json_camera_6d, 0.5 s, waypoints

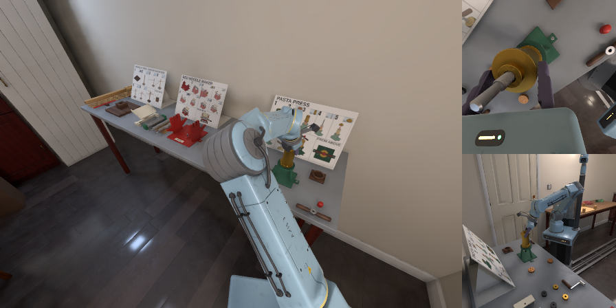R 271 -10 703, 41 53 74, 47 57 -67, 67. Base. Camera 641, 0 -76 -65
{"arm": {"position": [0.271, -0.010, 0.703], "rotation": [0.780, -0.625, 0.012, 0.470, 0.574, -0.671], "gripper": 0.067}, "base": [0.000, 0.000, 0.000]}

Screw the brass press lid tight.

{"arm": {"position": [0.289, -0.020, 0.716], "rotation": [0.282, -0.900, 0.333, 0.948, 0.207, -0.242], "gripper": 0.067}, "base": [0.000, 0.000, 0.000]}
